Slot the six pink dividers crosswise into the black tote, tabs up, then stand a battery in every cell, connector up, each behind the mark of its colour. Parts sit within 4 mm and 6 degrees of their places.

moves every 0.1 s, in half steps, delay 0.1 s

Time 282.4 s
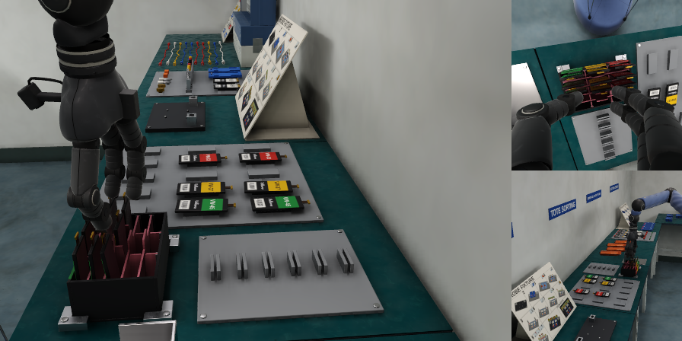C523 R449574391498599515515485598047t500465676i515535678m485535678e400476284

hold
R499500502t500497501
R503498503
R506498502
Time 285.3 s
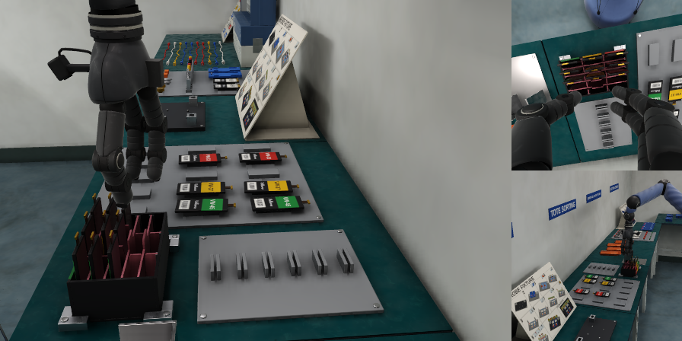C523 R456567396499600502515498599051t500462677i515536678m485536678e412460298

hold
hold
hold
R503500541498496499500
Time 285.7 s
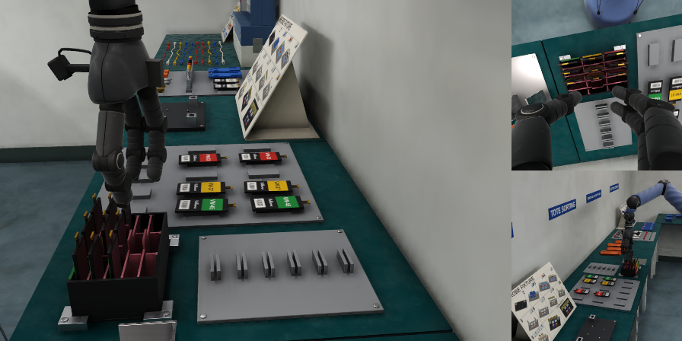C523 R455567396499600502515498599051t500462677i515536678m485536678e412460298

R508502581498494499500
R511504605500492500500e566460584
R511506609501492498500e563464587
R509506609503492499500e562472591
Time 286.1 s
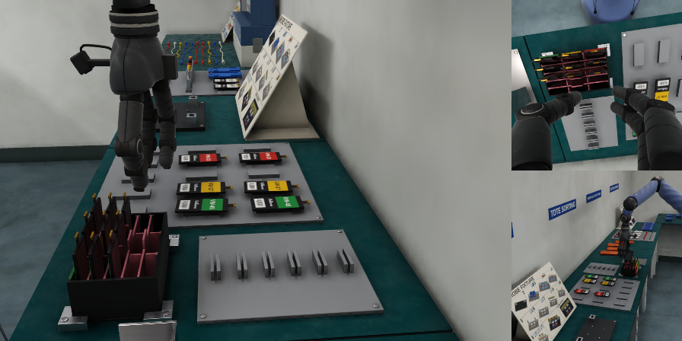C523 R458569412499600501510499599051t500462677i515536678m485536678e422453311

R509506609503492499500e561480593
R512510608503490499500e559486594
R512518608502490501500e558494596
R512524608502492501500e556502597
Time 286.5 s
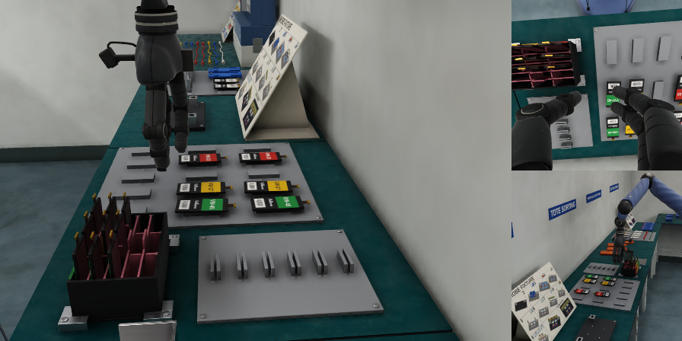C523 R461571435500600501504499600051t500462677i515536678m485536678e436446333

R512526608503492499500e552508596
R511528605503492499500e549512597
R511526605503492499500e545514598
R511526605503492499500e540518598
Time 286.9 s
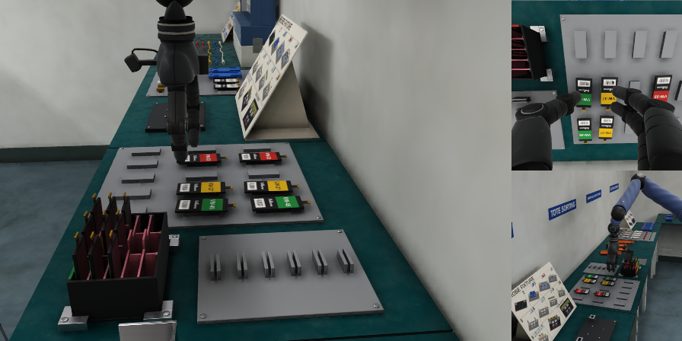C523 R464578457499600501498499600051t500462677i515536678m485536678e448446355

R510528607503492499500e536520599
R510528607503492499500e533522600
R513528606501492498500e530524599
R513526606501492498500e525526599
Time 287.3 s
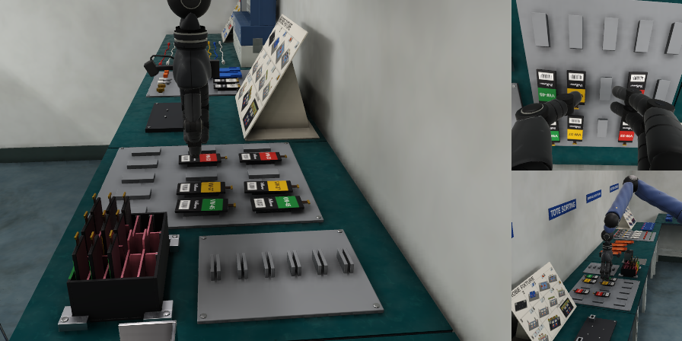C523 R467584479499600501492499600051t500462677i515536678m485536678e456449378

R511526603503492499500e520528598
R510522594503492499500e515526585
R508520577e510522569
R504510544501496496500e505514540
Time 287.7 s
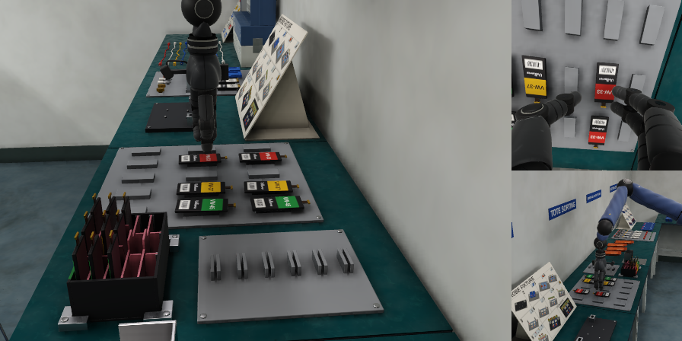C523 R470590502499600501486499599051t500462677i515536678m485536678e461454404

R499502515
R497498501503500499500
hold
R498498499
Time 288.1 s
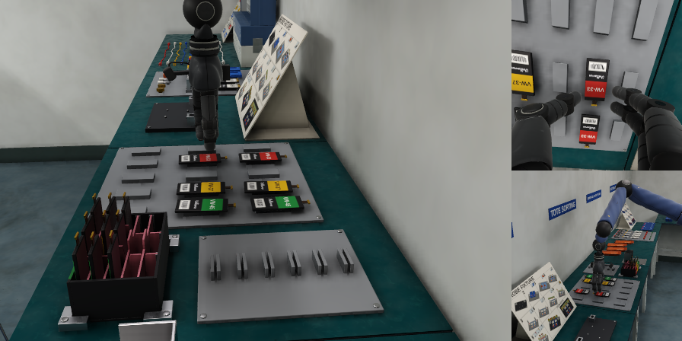C523 R471591503500600502485498599051t500462677i515536678m485536678e461455405

hold
hold
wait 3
R497516501500502500500
R498534499500504500500
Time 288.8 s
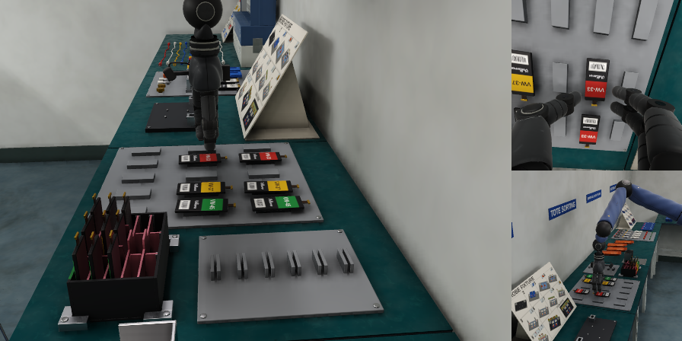C523 R471591503500600502486498599051t500462677i515536678m485536678e462456405

R498542499
R498538499e509526510
R497526501
hold
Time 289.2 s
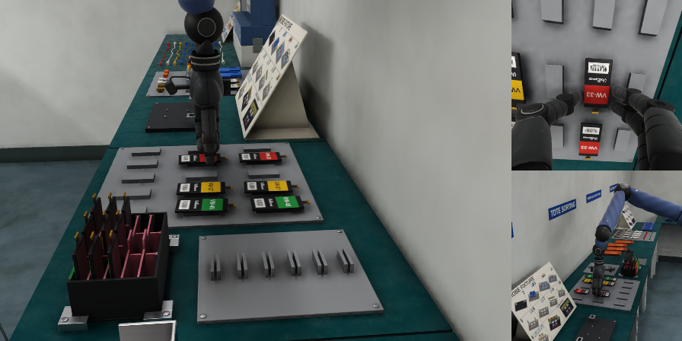C523 R471599503499600502487498599051t500462677i515536678m485536678e463460406

R497500501
Rt500505500i500495500m500495500
Rt500506500i500494500m500494500
Rt500506500i500494500m500494500
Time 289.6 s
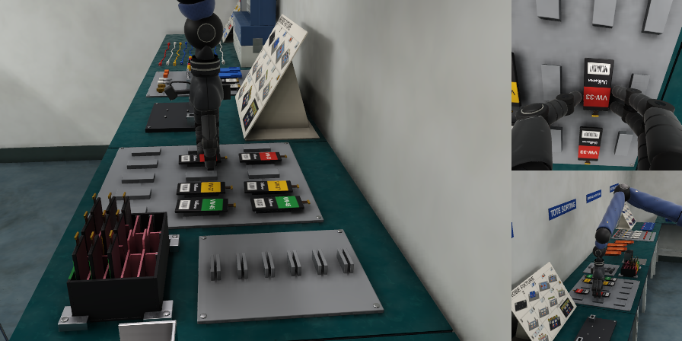C523 R471601503500600502487498599049t500463677i515535678m485535678e464461406

Rt500501500i500499500m500494500
Rt500505499i500497499m500497499
Rt500509497i500494498m500495498
R498492499t500512496i500492497m500493497
R502462494t500511497i500492498
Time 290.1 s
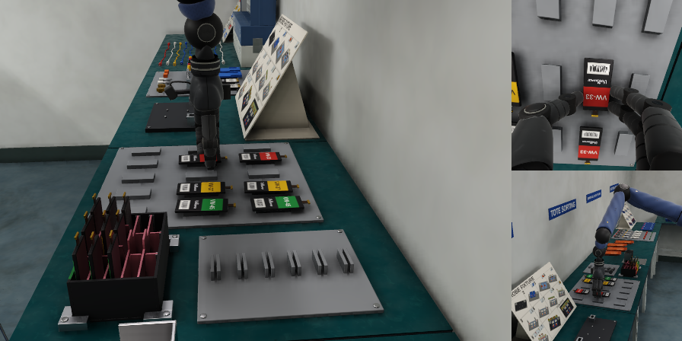C523 R471601503500600502487498599042t500466677i515531678m485531678e464461406

R508432484m500492498
R526438454500502500500i500491498e486464449
R544466422e490480429
R558488406e494496418
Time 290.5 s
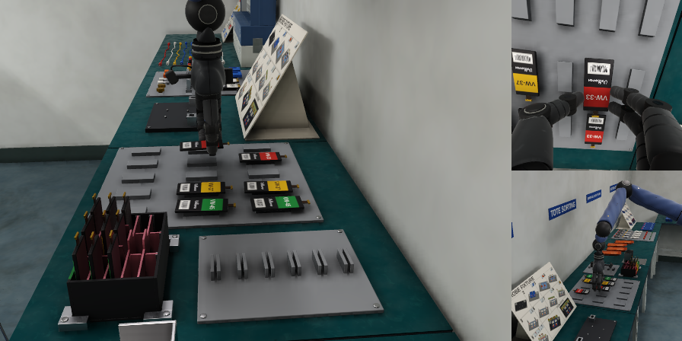C523 R475590496500600502488498599041t500467676i515531678m485531678e461454395

R558498404e494504418
R556500405498502499500e492506423
R556498405e493512422
R556498405e498536413
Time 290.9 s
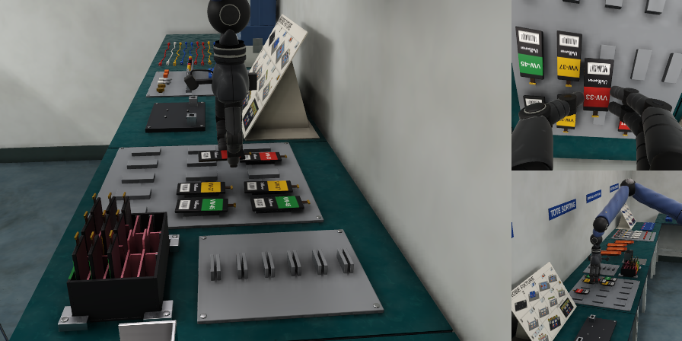C523 R486590478500600502488498599041t500467676i515531678m485531678e459454382

R556500403e497540415
R556500403e492532423
R556496405e492540423
R553498406498502499500
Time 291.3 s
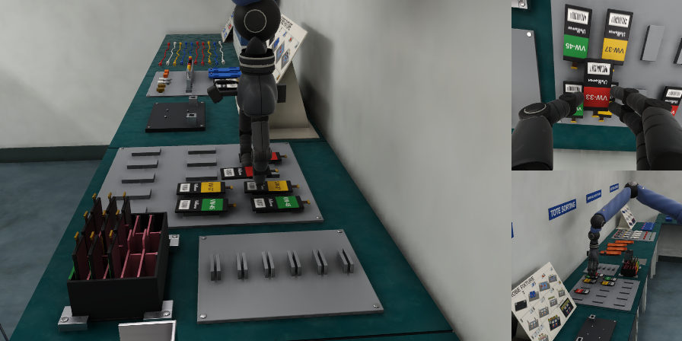C523 R498590457500600502489498599041t500467676i515531678m485531678e457460363

R556500405
R556500405
R556498405e484510454
R556498405e484506461
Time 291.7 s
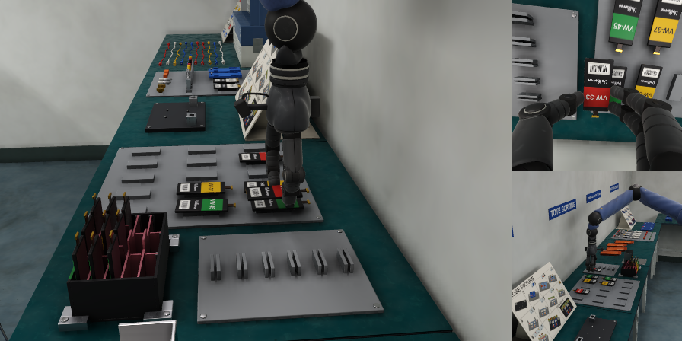C523 R511591433499600502490498599041t500467676i515531678m485531678e453466346

R556498405499502497500e485508463
R556498405e488512466
R555502407e493528466
R542524426e501552471
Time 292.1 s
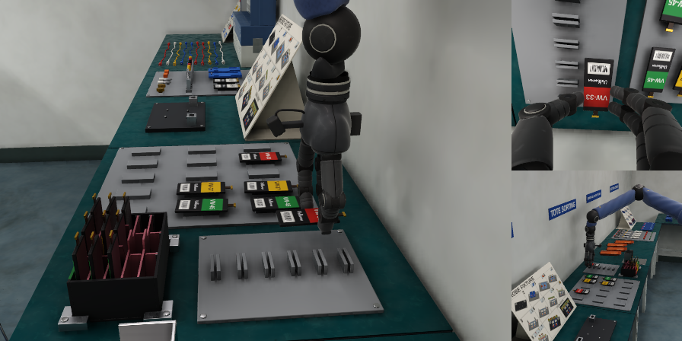C523 R523591413500600502490498599041t500467676i515531678m485531678e450468338

R528546448
R513536475
R502514494t500508498i500494499m500494499
Rt500503500i500498500m500498500
